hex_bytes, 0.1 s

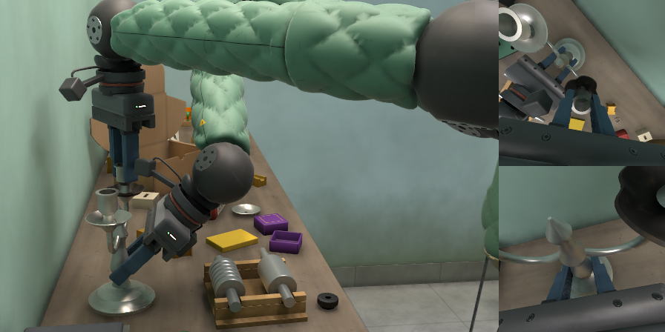R -182 385 794, -71 70 -7, -11 -1 99, 30. L -183 253 855, 0 100 0, -62 0 78, 26. Base. Camera 436, 0 27 96, 100 -2 0

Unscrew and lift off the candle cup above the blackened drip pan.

800800800800800800C838037F88008047FE557CCB800800800
